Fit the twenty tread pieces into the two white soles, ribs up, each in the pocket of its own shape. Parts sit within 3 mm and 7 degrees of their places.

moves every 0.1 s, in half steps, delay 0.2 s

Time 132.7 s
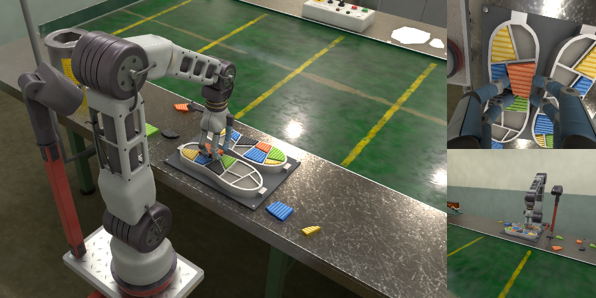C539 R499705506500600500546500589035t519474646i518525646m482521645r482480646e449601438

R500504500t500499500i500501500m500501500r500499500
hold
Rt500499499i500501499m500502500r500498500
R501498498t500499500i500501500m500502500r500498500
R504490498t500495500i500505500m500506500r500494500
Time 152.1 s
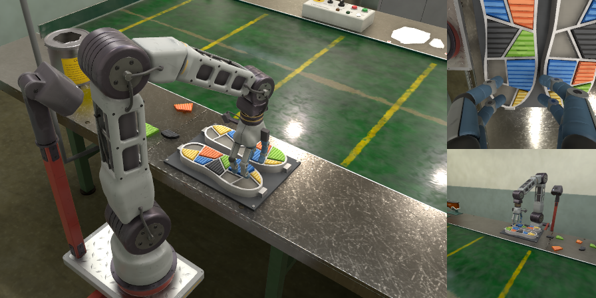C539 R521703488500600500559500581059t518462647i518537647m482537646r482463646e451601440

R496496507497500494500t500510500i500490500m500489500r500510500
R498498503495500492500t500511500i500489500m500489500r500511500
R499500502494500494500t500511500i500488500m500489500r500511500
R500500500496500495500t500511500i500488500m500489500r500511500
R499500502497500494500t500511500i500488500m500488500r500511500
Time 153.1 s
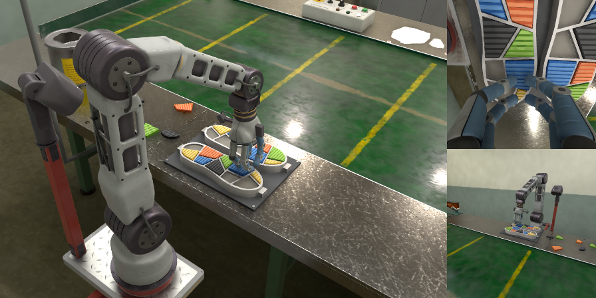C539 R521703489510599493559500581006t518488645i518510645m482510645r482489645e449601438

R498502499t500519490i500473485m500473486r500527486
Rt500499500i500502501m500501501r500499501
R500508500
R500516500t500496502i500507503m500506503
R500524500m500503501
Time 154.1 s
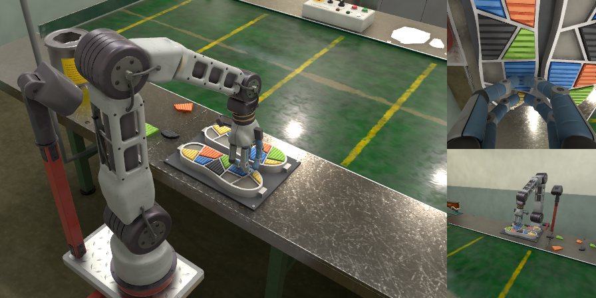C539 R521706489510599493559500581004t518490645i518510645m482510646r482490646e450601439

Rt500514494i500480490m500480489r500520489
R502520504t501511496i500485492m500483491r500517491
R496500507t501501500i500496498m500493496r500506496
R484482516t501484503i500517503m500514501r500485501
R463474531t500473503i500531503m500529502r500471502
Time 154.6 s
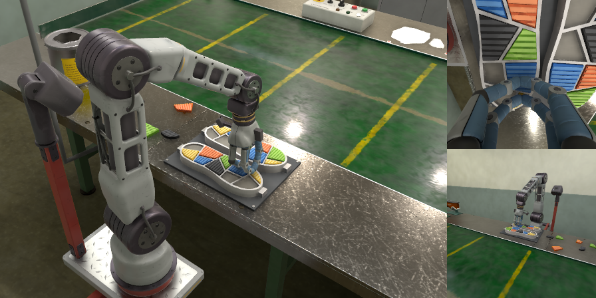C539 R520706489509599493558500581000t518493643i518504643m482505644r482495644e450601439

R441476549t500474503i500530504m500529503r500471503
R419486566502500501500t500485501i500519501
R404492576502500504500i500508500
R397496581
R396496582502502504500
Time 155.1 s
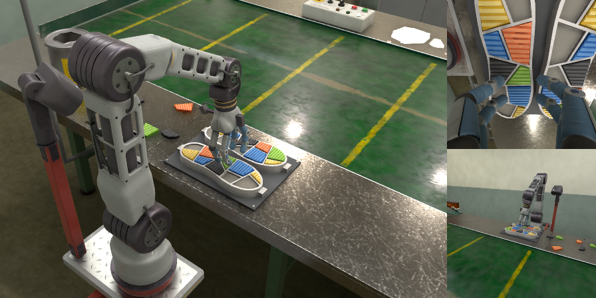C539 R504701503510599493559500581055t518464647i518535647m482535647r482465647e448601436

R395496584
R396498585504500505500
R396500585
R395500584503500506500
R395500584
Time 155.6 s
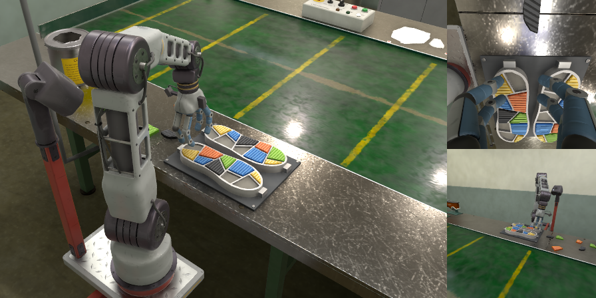C539 R478701524509599494559500581056t519464647i518536647m482536647r482464647e452601443

R396500585504500505500
R395502587504500505500
R395502587
R396504585502500504500
R395504584504500505500
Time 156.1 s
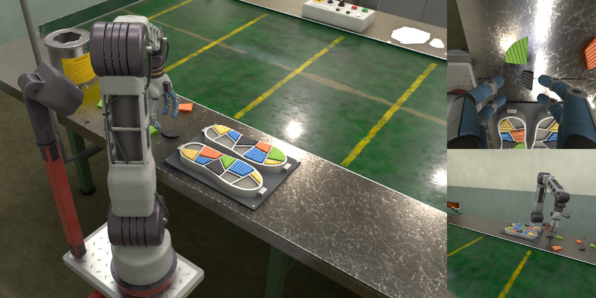C539 R454701543506600496559500581056t519464647i518536647m482536647r482464647e451602456

R395504584503500506500
R396506585
R396508585502500504500
R397510583504500505500
R403514577
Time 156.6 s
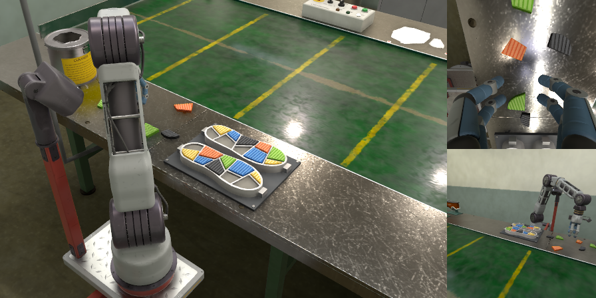C539 R424702566503600497559500581056t519464647i518536647m482536647r482464647e442610481

R415520568502500504500
R433528554502502504500
R453534540
R473534521503500502500
R488530509
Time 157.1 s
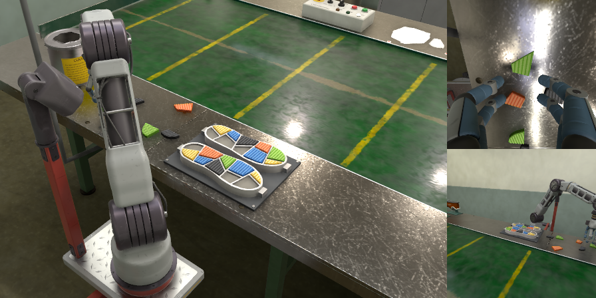C539 R405708582501600499560500580056t519464647i518536647m482536647r482464647e432619496

R497516501
R502508501
hold
hold
hold
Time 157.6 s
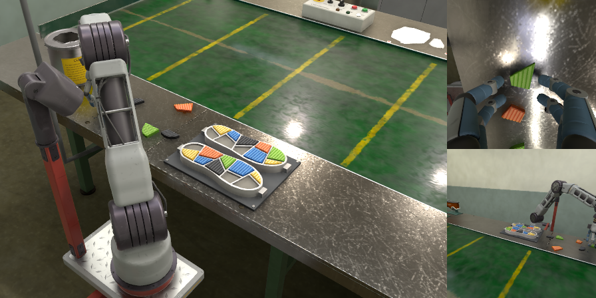C539 R403712583500600500559500580056t519464647i518536647m482536647r482464647e432621498

R501512498t500502500i500498500m500498500r500502500
R502522497t500505500i500495500m500494500r500505500
R502524497t500508500i500491500m500491500r500509500
R501514498t500510500i500489500m500493500r500511500
R500508500t500505500i500495500m500494500r500505500
Rt500505500i500495500m500495500r500505500
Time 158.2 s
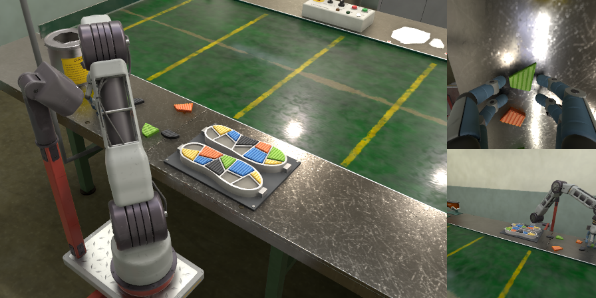C539 R404715583500600500559500580047t518468647i518532647m482531647r482468647e431621498

Rt500503499i500495499m500495499r500504499
Rt500506498i500491498m500493498r500507498
Ri500492498m500495498
R500496500t500506499i500491498m500495499r500505499
R500478500
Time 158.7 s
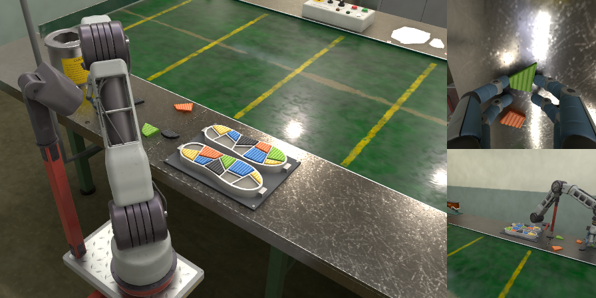C539 R404715583500600501559499580037t518474646i518527646m482522646r482478645e431621498

R511458493499506502500t500504499i500493499m500499500r500501500
R527444481500514500500i500494499m500501500r500499500
R554446464500524500500
R580456447500532500500
R603470436498538499500
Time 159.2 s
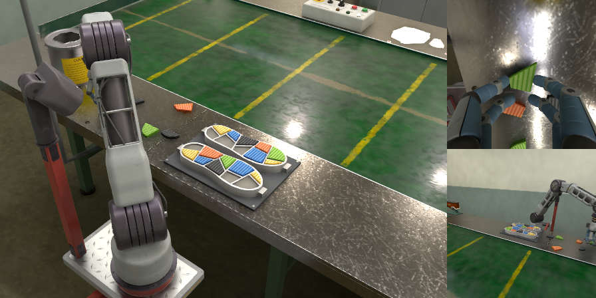C539 R407707580500600501564500577037t518473646i518527647m482519645r482481645e435616492

R610480428498538499500
R611488426498540499500
R611490426500540500500
R613494427500540500500
R613494427498540499500
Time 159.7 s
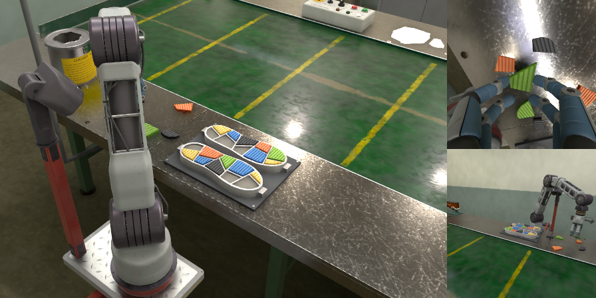C539 R431701565500600500584500554037t518473646i518527647m482520645r482480645e445608477

R613496427498540499500t500505499i500492498m500499500r500501500
R611498426498540499500
R611498426499540497500
R613500427499540497500
R613500427499540497500
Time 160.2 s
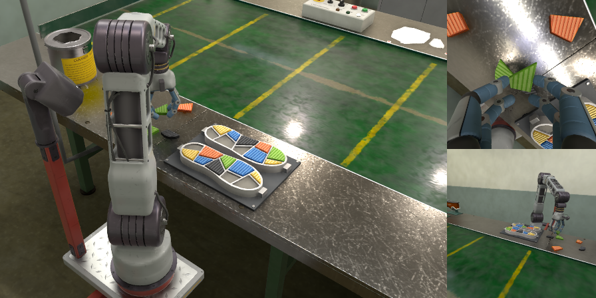C539 R459700547499600500598501522037t518473646i518526646m482519645r482480645e452603459

R613500427498540499500
R612500429498540499500
R612502429498540499500
R609506430499540497500
R601506435499540497500
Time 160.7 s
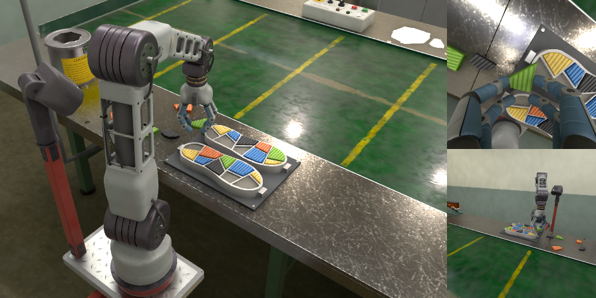C539 R490700526499600500599501483037t518473647i518526646m482519645r482481645e454601446

R589508444498536499500
R573512455498530499500
R552518468499520497500
R529522482499512497500
R513518494t500504499i500494499m500501500r500499500
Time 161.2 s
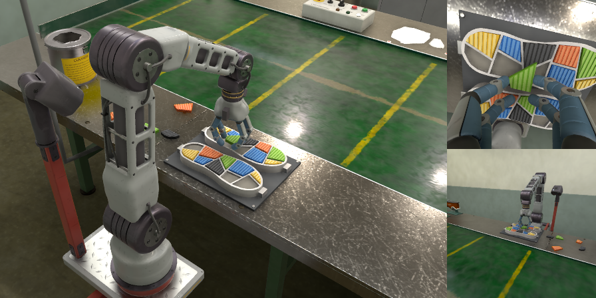C539 R512702511499600500589501454037t518473647i518526646m482519645r482481645e457602446

hold
hold
R500500500
hold
R500500500500502500500
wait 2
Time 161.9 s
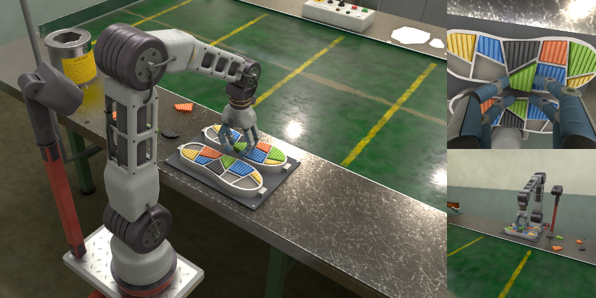C539 R515705510500600500587500451037t518473647i518527647m482520645r482480645e458602447

R499502502t500503499i500495499
R499504502t500501500i500498500
R499504502500502500500t500499500i500501500
R500502500m500501500r500499500
Rt500499500i500502500m500502500r500498500
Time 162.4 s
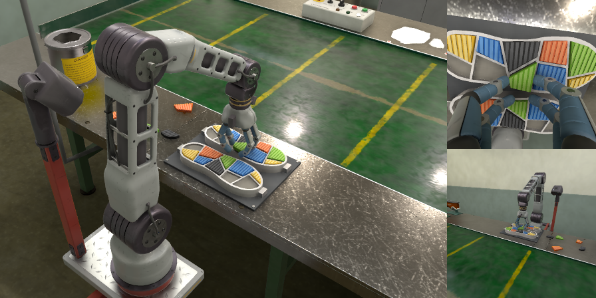C539 R515706510500600500587500450038t518473647i518527647m482520645r482480645e458602447

R500500500m500502500r500498500
R500490500t500497500i500505500m500504500r500496500
R500480500t500495500i500507501m500508501r500492501
R500482500t500497500i500504500m500508501r500492501
Ri500501500m500507501r500493501
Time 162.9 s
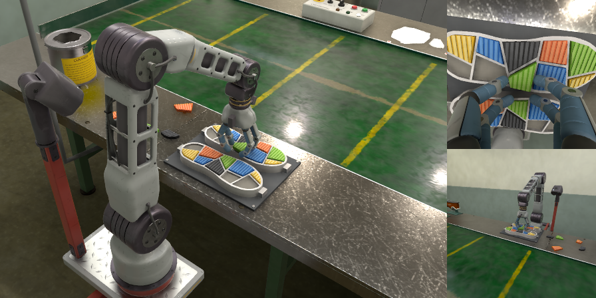C539 R515705510500600500586500449042t518471647i518529646m482522645r482478645e458602447

Rt500501500
hold
hold
R505500499496500502500t500504500i500496500m500497501r500503501
R509498496492500505500t500507500i500493500m500493501r500507501
R508500498492500505500t500510500i500490500m500490500r500510500
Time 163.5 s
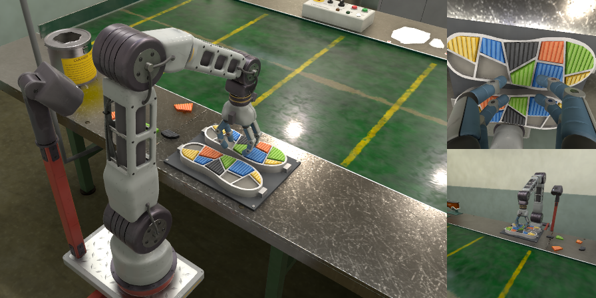C539 R515703510500600500586500449048t518468647i518532647m482531646r482469646e457602446

R503500499492500505500t500510500i500489500m500489500r500511500
R502500501491500504500t500511500i500489500m500488500r500511500
R502500501490500506500t500511500i500488500m500489500r500511500
R502500501492500505500t500506500i500495500m500494500r500506500
R499502502492500505500t500504500i500495500m500496500r500505500
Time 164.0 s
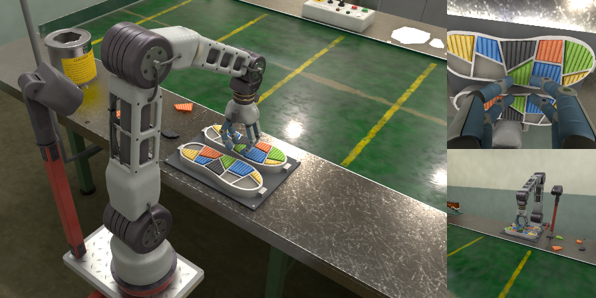C539 R516703509496600493586500449018t519484647i518518647m482517647r482483647e461602451

Rt500505498i500493497m500491497r500508497
Rt500501500i500497500m500498500r500502500
R500500500
R502504501m500503501
R500512500i500501500
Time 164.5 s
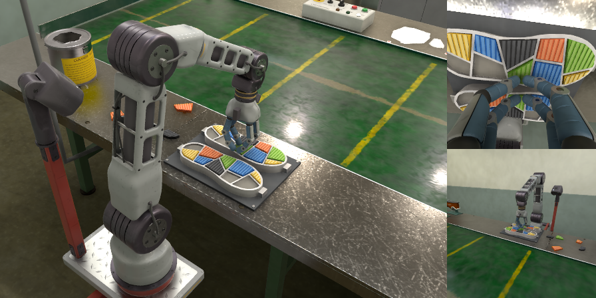C539 R516703510493599488586500449003t519491646i518509645m482508646r482491646e462603453

R500522500r500499500
R500528500
R500530500
R501530498
R501528498496500502500t500498501i500500501
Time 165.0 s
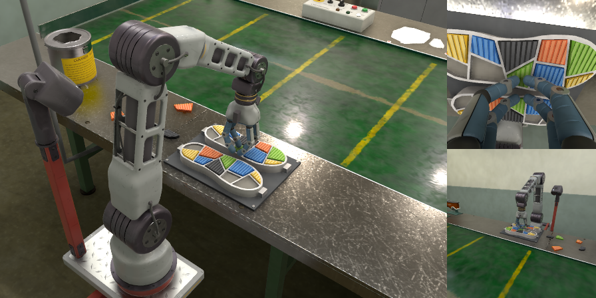C539 R516705510493599489586500449005t518490646i518511646m482511647r482489647e463603454

Ri500500502
Rt501500500i500499500m500496498r500504498
Rt501505499i500493498m500490496r500510496
R495514501t500502500i500496499m500494497r500507497
R487492506495498501500t500490502i500509502m500510501r500491501
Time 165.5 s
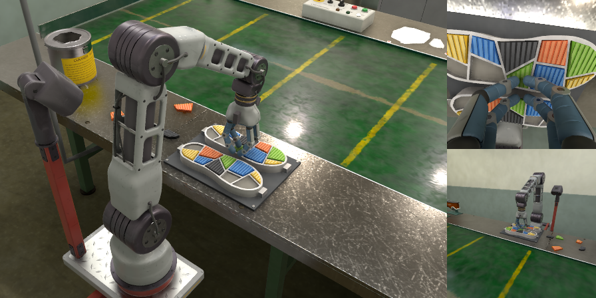C539 R516706510494599490586501449005t518490645i518510645m482509646r482491646e463603453

R469478517496496500500t500476503i500525503m500525502r500475502
R442476531500490500500t500473502i500528502m500529502r500471502
R415484545502484501500
R396490557503476502500
R385494565505472503500
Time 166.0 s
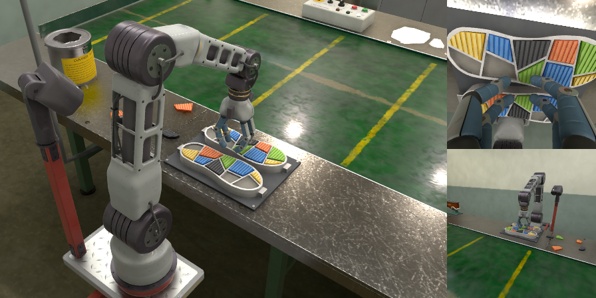C539 R508702514494599489589501454047t518467647i518531647m482530647r482470647e459602452

R380496566506470501500
R378498565506470501500
R380498566506470501500
R380500566506470501500
R379502568506470501500
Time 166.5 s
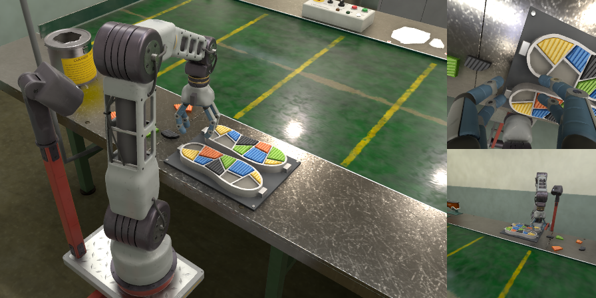C539 R481701529496600491597502474058t518463647i518537646m482537647r482464647e455602452

R379502568506470501500
R379502568506470501500
R379504568506470501500
R380508569506468501500
R384512566506468501500
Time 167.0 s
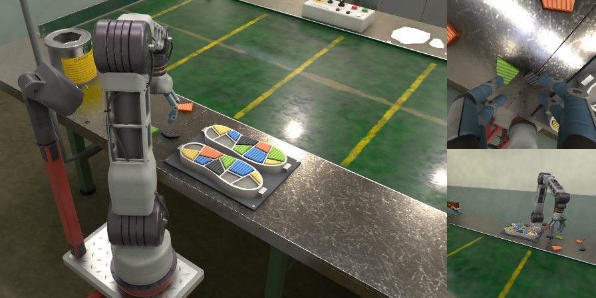C539 R448702547498600495600502503058t518463647i518537646m482537647r482464647e450604464

R392514561506470501500
R408522553504472500500
R430532540504476500500
R455538525503484499500
R479534511503492499500
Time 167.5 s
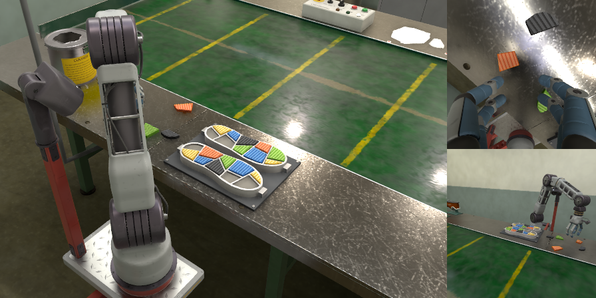C539 R423705561500600498596501527058t518463647i518537646m482537647r482464647e443608477

R494526503502496501500
hold
hold
hold
hold
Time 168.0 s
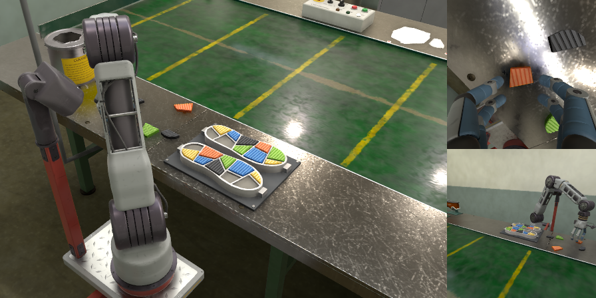C539 R417712565500600500594500535058t518463647i518537646m482537647r482464647e439610482

hold
R500512500500498500500t500504500i500497500m500496500r500504500
R500522500t500507500i500493500m500493500r500507500
R500524500500498500500t500510500i500490500m500490500r500510500
R500516500t500505500i500490500m500494500r500506500
Rt500505500i500495500m500494500r500506500
Rt500501500i500499500m500498500r500502500
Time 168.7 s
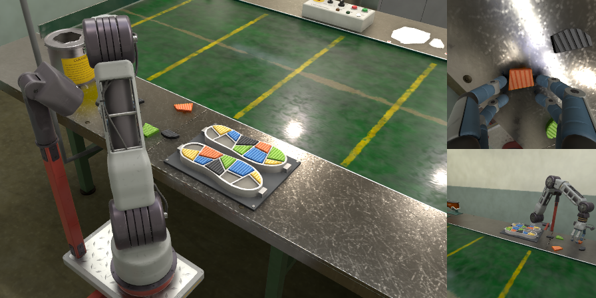C539 R417715565500600500593500536042t518471647i518529647m482529647r482471647e439611483

R500504500t500505498i500495498m500493498r500507498
Rt500507498i500492498m500493498r500507498
Ri500491498
R500494500i500492499m500496499r500504499
R501478498500498500500i500493499m500498500r500502500
R511458490500490500500t500504499i500494499m500500501r500499500
